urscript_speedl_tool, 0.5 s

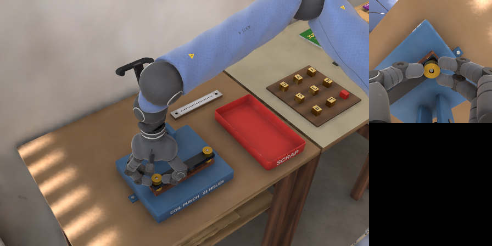R -79 895 682, 0 100 -1, -99 1 15, 21, tips 0 -22 159, 15 21 160, -15 21 160. Camera 1779, -1 71 71, 100 1 0

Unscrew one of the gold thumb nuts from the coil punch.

speedl(in_tool([0.001, 0.001, 0.001, -0.01, 0.00, 0.27]), a=5)
rq_move(254)
set_thumb([0.000, 0.031, -0.022])
set_index([0.000, -0.029, -0.016])
set_middle([0.000, -0.029, -0.016])
